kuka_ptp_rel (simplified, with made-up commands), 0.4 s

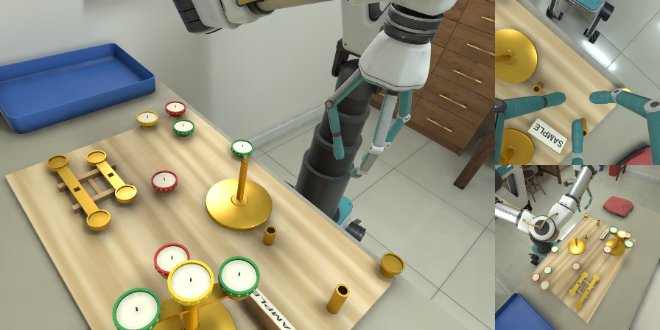R joints 77 0 -65 90 -106 114 173, 415 154 219, 0 0 -100, 0 100 0, 36, tips 0 -24 200, 21 12 199, -21 12 199. Torso joints 352. Base. Camera 876 247 572, -63 -39 -67, -61 79 11

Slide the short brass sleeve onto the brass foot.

PTP_REL {A1 1.51, A2 4.62, A3 -5.32, A4 -0.01, A5 2.37, A6 -6.06, A7 -11.69}
GRIP(36.4)
SET_base({forward 0.0, left -0.2, turn_left -0.01})
